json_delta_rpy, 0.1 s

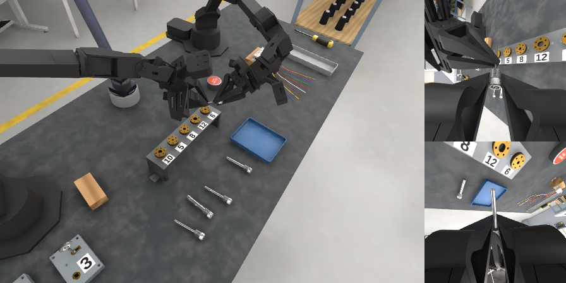R 346 -43 196, 48 55 -68, -53 80 27, 4. L 376 -26 203, -41 -70 -58, 9 60 -79, 15. Camera 556 -455 637, -24 56 -79, 87 48 8

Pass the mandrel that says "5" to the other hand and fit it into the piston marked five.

{"right": {"rotation": {"roll": 0.1, "pitch": -0.2, "yaw": -0.1}, "grip": 0.00}, "left": {"grip": 0.16}}
